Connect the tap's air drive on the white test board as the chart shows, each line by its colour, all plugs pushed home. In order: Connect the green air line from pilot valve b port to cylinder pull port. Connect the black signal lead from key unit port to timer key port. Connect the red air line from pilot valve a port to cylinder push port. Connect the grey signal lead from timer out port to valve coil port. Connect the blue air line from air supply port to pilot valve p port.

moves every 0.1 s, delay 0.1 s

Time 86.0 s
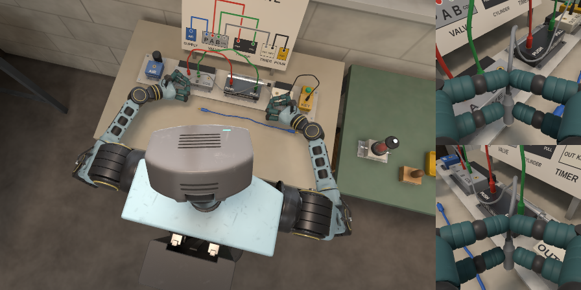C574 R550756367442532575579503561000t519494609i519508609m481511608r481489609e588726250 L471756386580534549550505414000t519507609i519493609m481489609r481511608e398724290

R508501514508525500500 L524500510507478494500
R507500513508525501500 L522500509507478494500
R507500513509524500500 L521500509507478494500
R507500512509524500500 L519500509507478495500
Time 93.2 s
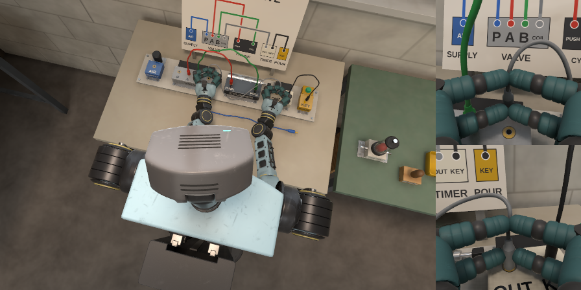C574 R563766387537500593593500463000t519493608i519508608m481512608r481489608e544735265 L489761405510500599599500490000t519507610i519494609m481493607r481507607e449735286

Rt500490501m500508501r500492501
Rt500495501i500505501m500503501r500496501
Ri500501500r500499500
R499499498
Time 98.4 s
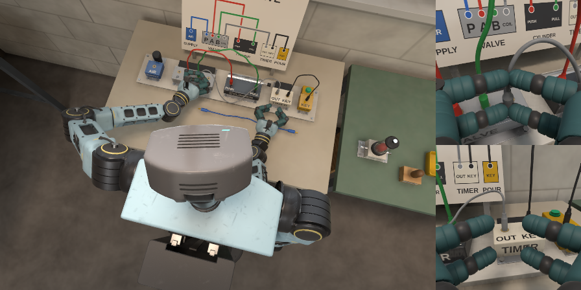C574 R555760363537500593593500463023t519481609i519520609m481520609r481480609e537734240 L482754393553527580584500445000t519507610i519494609m481493607r481507607e392703321

L491500484488523504500t500495497i500507496m500502499r500498499
L492500485488523504500t500495496i500507495r500497498
L492502485488523504500t500494496i500508495m500503498
L491502485488523504500
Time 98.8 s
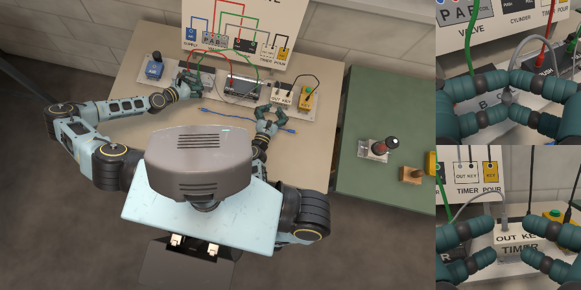C574 R555760363537500593593500463023t519481609i519520609m481520609r481480609e537734240 L480755387569539561568494427000t519506610i519494609m481493607r481507607e385694320

L491503485488523505500
L490503485488523505500
L491504486488523504500
L491504486487523504500
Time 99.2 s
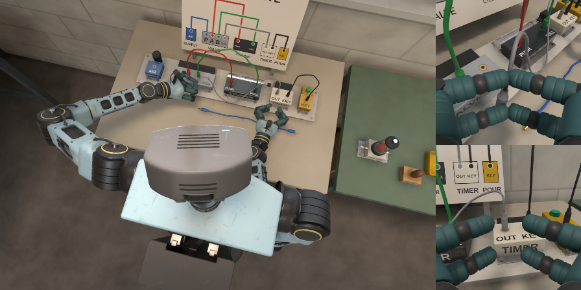C574 R555760363537500593593500463023t519481609i519520609m481520609r481480609e537734239 L477756382579549536548486413000t519506610i519494609m481494606r481506606e383694316

L492505486488521506500
L492505485492516513500
L493505485496511519500
L493506484498508523500
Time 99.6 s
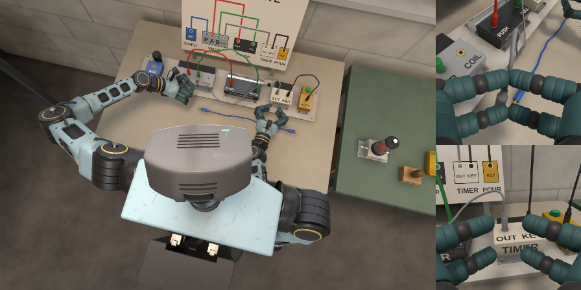C574 R555760363537500593593500463023t519481609i519520609m481520609r481480609e537734240 L474758377581557511529477407000t519506610i519494609m481494606r481506606e384694318

L493506485499506525500
L493507485500505525500
L493508486500505526500
L493510486500505526500e509493514
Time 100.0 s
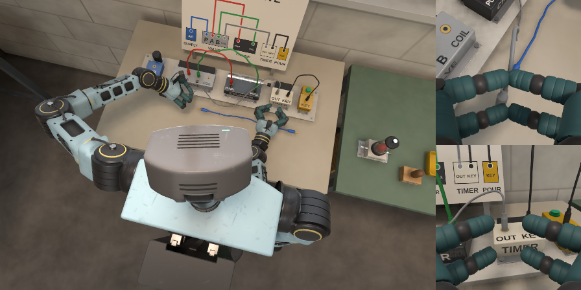C574 R555760363537500593593500463023t519481609i519520609m481520609r481480609e537734239 L471760372565576504526483405000t519506610i519494610m481494606r481506606e384690321

L493510486500505526500
L493511486501505525500
L493513485501505525500
L493515485501505525500
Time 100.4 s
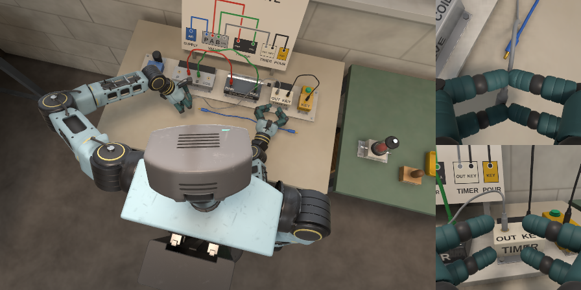C574 R555760363537500593593500463023t519481609i519520609m481520609r481480609e537734240 L468764368541591501525490404000t519506610i519494610m481494606r481506606e387688325

L493518485500505526500
L494521485500505526500
L494527484500505523500
L493535485500504516500r500497499
